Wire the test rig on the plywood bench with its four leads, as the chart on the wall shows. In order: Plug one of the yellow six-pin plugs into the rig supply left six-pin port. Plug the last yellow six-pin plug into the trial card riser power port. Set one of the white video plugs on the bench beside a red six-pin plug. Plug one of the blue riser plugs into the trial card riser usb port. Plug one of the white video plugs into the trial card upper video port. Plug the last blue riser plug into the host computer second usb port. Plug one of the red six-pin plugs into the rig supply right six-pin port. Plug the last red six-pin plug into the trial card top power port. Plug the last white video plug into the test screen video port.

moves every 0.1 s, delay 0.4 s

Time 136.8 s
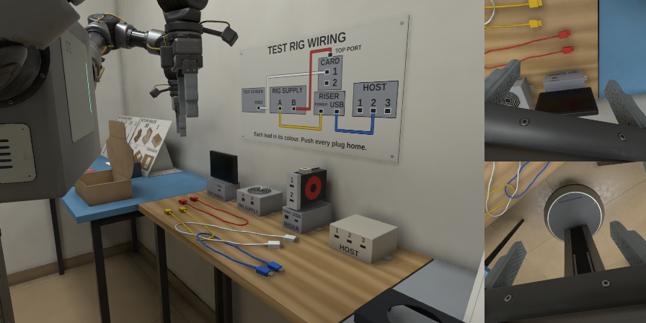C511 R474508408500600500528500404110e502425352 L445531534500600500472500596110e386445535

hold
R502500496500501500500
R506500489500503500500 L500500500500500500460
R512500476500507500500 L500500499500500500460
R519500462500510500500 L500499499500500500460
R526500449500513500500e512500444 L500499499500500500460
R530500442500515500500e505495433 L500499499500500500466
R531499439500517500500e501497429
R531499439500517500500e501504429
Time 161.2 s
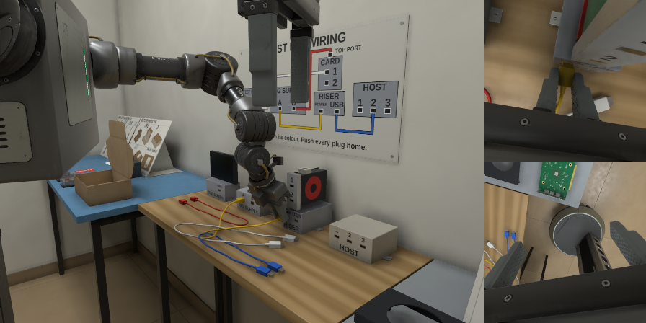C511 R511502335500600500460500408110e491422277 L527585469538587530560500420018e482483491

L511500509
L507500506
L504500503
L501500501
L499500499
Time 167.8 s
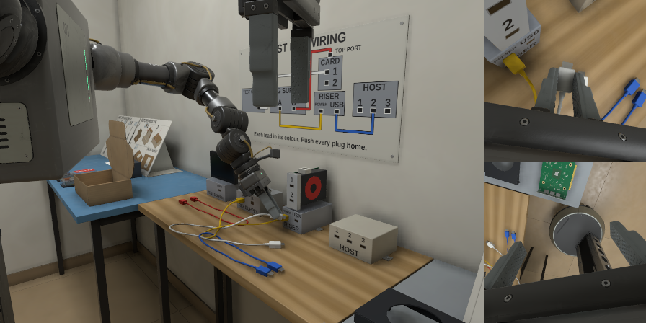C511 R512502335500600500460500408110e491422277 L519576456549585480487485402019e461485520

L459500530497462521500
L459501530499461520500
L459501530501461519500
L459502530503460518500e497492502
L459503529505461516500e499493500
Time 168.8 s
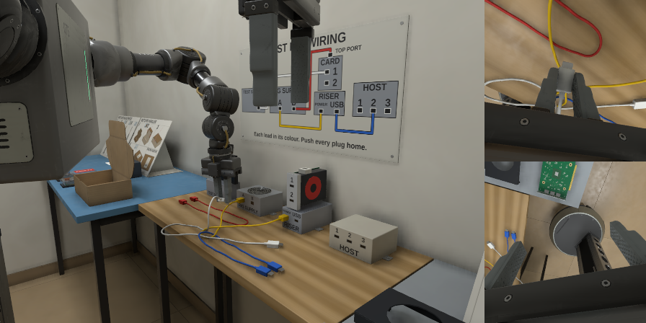C511 R512502335500600500460500408110e491422277 L481576484500600504592502462019e455474525

L459508529517462510500e500508501
L459509529519462510500e503509500
L460510529521463509500
L461511528522465508500e505511496
L461513527523467506500e508510494
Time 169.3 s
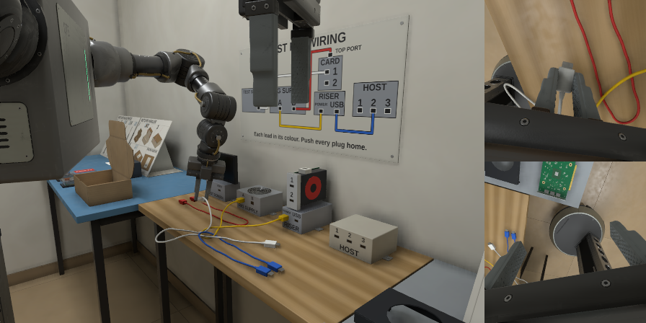C511 R512502335500600500460500408110e491422277 L464579496477596515596520519019e454476526

L463514526524469505500
L469515522520475504500
L477514516516481503500
L487514510509489502500
L494513504
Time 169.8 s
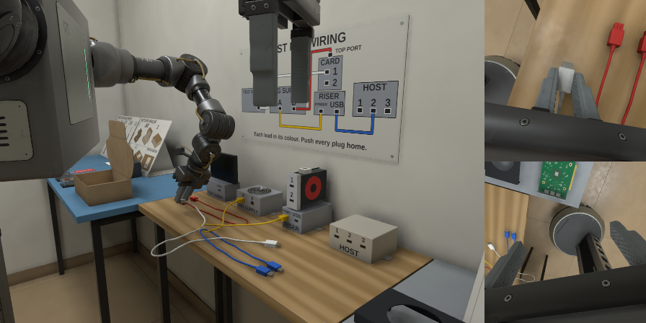C511 R512502335500600500460500408110e492422277 L443585510451583527561511578019e456482525

L498510501501499500500
L500507500
hold
hold
hold
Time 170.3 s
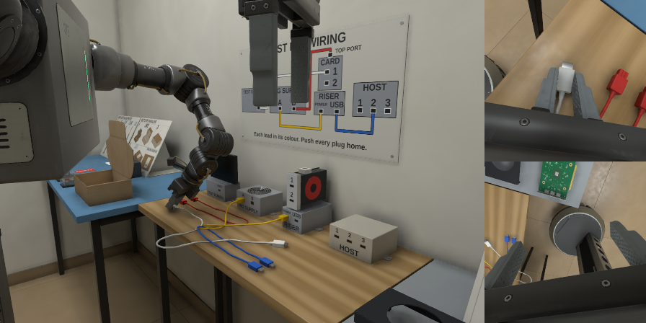C511 R512502335500600500460500408110e491422277 L437591515443577529546500589019e456490524

hold
L500500500500500500512
hold
hold
hold
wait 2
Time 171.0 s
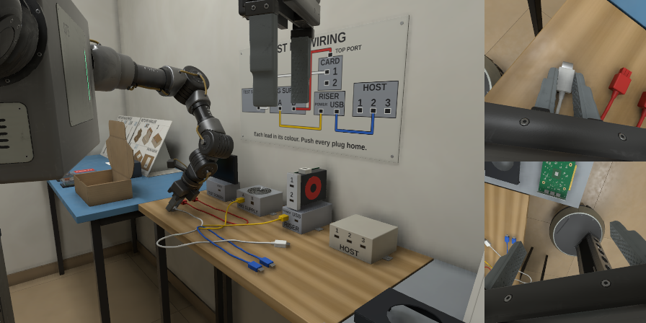C511 R512502335500600500460500408110e491422277 L437592515443577529546500589022e456490524

hold
L502496499
L505492497
L508482495
L510474493499502501500e507476496
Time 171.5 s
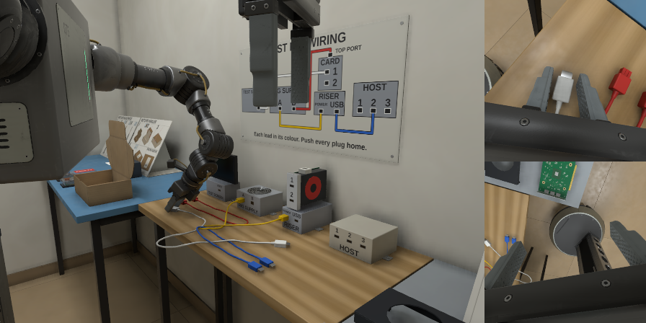C511 R512502335500600500460500408110e491422277 L437592515443577529546500589031e456490524

L512468489494506500500e506468498
L513469484489512501504e504469499
L516475477482519500500
L519482471477526500500
L521489467474530500500
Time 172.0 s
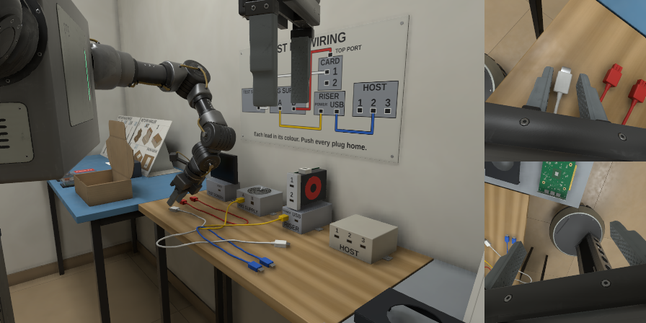C511 R512502335500600500460500408110e491422277 L441583512444578529549502587031e458482523

L522492464473533499500
L523494464474533498500
L523494464475534497500e504489495
L523495465476535496500
L524496464477536494500
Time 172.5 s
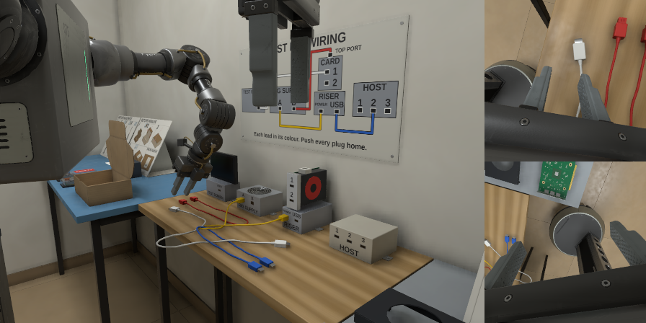C511 R512502335500600500460500408110e491422277 L450575499455587521579528554035e459473522

L524497464478537493500
L523497464480537492500
L523498464482537491500
L523499464483537490500e506499495
L523499464484538489500e507500493
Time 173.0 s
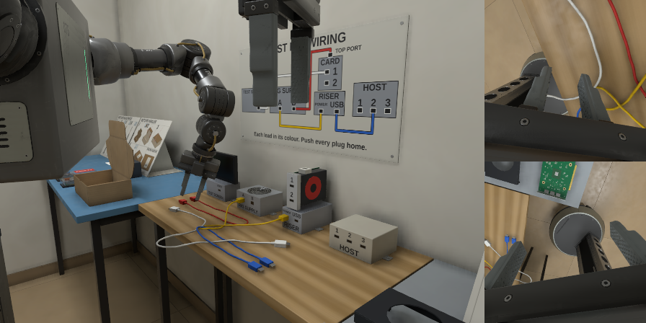C511 R512502335500600500460500408110e492422277 L461573482470595507595531489035e460470520

L524499464485539488500e507502493
L523500464487538487500e507506494
L523501464488538485500e507506494
L523502464489538484500
L524502464491539483500
